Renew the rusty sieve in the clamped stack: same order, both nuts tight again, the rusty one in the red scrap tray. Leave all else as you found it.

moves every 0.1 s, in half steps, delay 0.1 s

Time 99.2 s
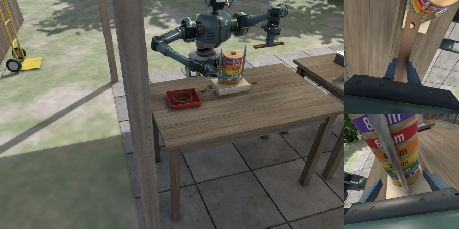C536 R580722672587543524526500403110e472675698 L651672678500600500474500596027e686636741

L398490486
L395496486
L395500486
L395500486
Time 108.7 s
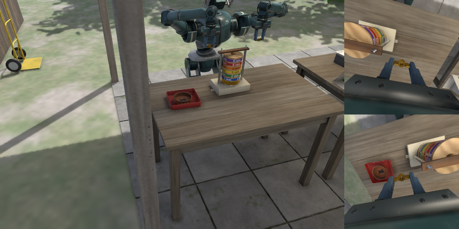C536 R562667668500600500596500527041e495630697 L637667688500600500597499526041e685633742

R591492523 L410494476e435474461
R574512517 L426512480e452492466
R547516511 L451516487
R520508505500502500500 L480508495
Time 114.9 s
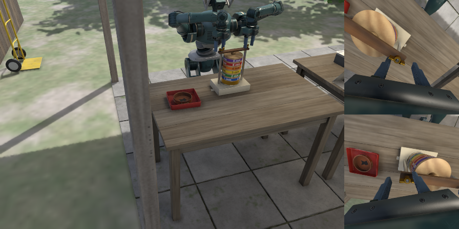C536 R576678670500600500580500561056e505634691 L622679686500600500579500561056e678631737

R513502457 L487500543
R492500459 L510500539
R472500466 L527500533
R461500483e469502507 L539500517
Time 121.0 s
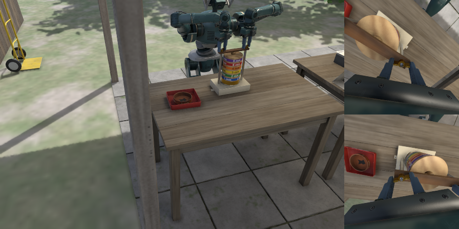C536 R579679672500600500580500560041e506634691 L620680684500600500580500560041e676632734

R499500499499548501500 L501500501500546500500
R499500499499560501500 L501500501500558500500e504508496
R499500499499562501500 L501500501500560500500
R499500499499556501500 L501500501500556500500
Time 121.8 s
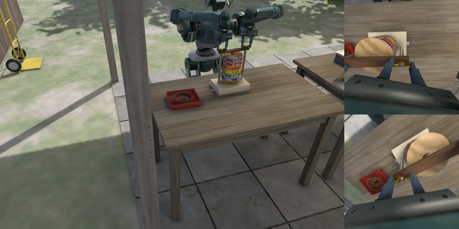C536 R579679672501600499600499494041e506629694 L620680684500600500600500495041e678637732

R500500500501508501500
hold
L501500501500504500500
L501500501500506500500
L501500501500512500500
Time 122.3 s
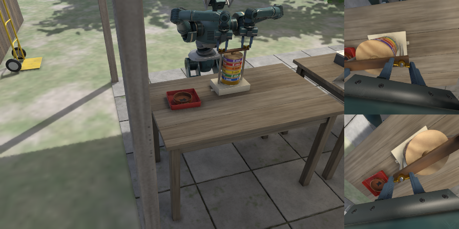C536 R579679672500600500600500491041e507629694 L620680684500600500600500493041e678637732

L503500500500520500500
L503500500500522500500
L501500501500518500500
L501500501500512500500
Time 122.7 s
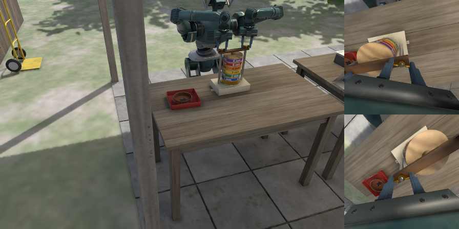C536 R579679672500600500600500491041e507629694 L620680684500600500598500481041e678638731

hold
hold
R500500500499510501500
R500500500499518501500
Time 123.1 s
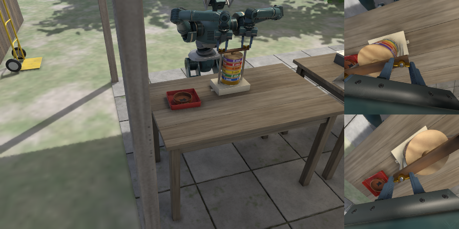C536 R579679672500600500600500491041e507629694 L620680684500600500598500478041e678638731

R500500500500520500500
R500500500500516500500
R500500500500510500500
hold
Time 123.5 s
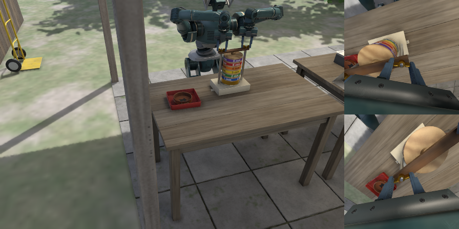C536 R579679672500600500598500480041e507628694 L620680684500600500598500478041e678638731

hold
R500500500500502500515 L501500499500502500515
hold
hold
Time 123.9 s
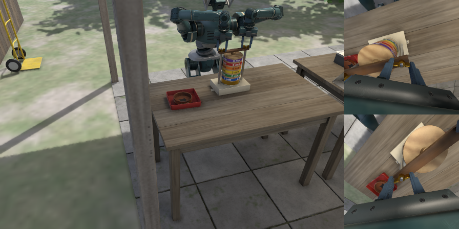C536 R578679672501600500598499479046e506628694 L620680684500600500598500478042e678638731

hold
R500482500 L499488501
R500454500 L499466501e490480507
R490436507499494501524 L503446508500496500524
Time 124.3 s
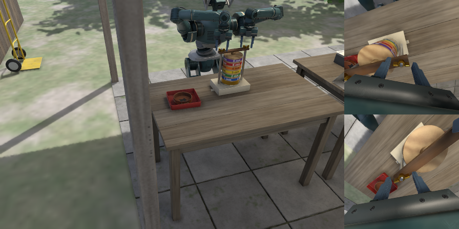C536 R578676671501600500598499478056e507627695 L620678684500600500597500477056e677636732

R474434519499484501500e484478523 L508436518500492500500
R456442533500474500500e463484525 L515440531500484500500
R443456543500468500500e447496524 L518456545500474500500
R438464546501464501500e443504523 L523468554500470500500
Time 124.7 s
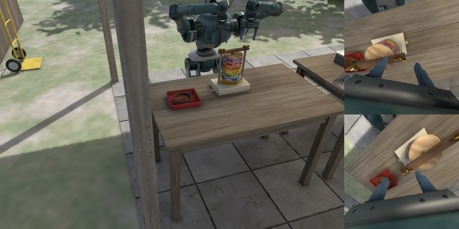C536 R571663677500600499600500493080e499624700 L623665689500600500599500487080e679630738

R438466546501462501500e444508524 L526472557500468500500
R442468544500464500500e448510523 L526472557500468500500
R450474538500470500500e457510520 L526472557501468499500
R465482525501480501500 L523474552503472500500
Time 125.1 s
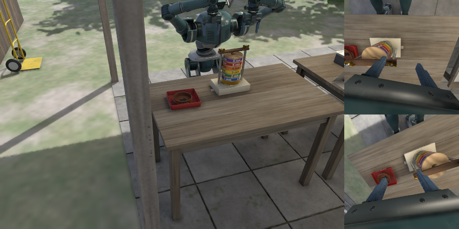C536 R558655687501600499598500520080e488626705 L628659702500600499599500511080e685627748

R485492510 L520480543501476501500
R499500501501498501500 L515488528500484500500
L507494512
hold
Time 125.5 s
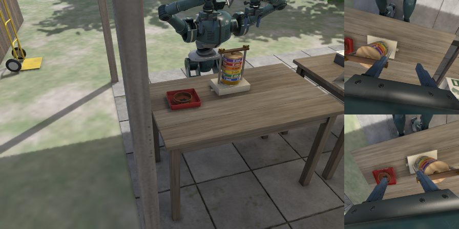C536 R555654689500600500596500527080e487626706 L632655710500600499596500527080e688627753

L499500499
R500500500
hold
hold
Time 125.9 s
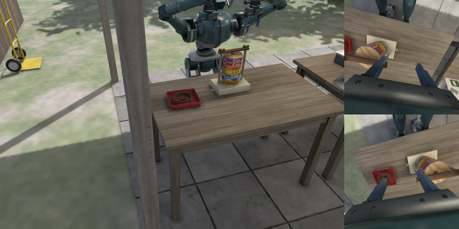C536 R555654689500600500596500527080e487626706 L632655710500600500596500526080e688627753

hold
hold
hold
hold
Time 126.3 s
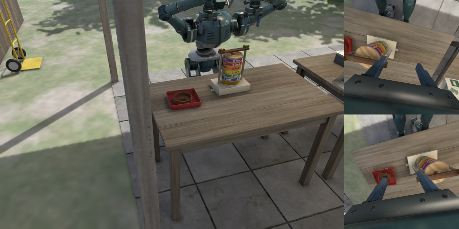C536 R555654689500600500596500526080e487626706 L632655710500600500596500526080e688627753

hold
hold
hold
hold
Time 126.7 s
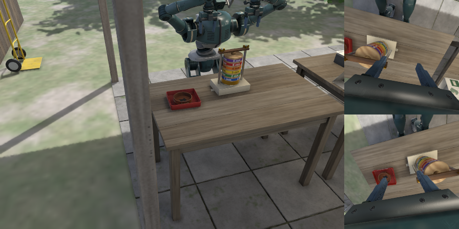C536 R555654689500600500596500526080e487626706 L632655710500600500596500526080e688627753

done
